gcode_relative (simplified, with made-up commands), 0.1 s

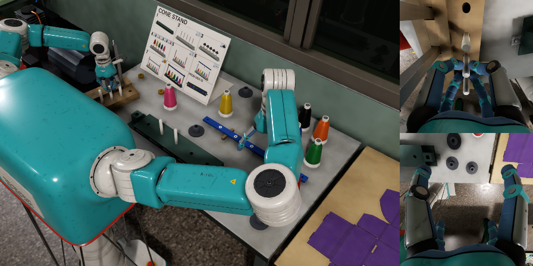R 378 -417 341, -1 0 -100, -72 -69 1, 126, tips 0 -73 123, 72 0 123, 0 72 123, -72 0 123. L 447 361 99, 1 0 -100, 50 -86 0, 15, tips 0 14 123, 14 0 123, 0 -14 123, -14 0 123. Base. Camera -266 -723 1116, 53 44 -72, 63 -77 -1

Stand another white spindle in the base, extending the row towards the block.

T2 G91 G1 X0.2 Y-0.2 Z-1.1 A0.0 B0.2 C0.0 S5.8
T2 M100 (thumb) 0.0 -1.6 0.0
T2 M100 (index) -1.0 0.0 -0.2
T2 M100 (middle) 0.0 1.2 -0.2
T2 M100 (ring) 1.2 0.0 -0.2
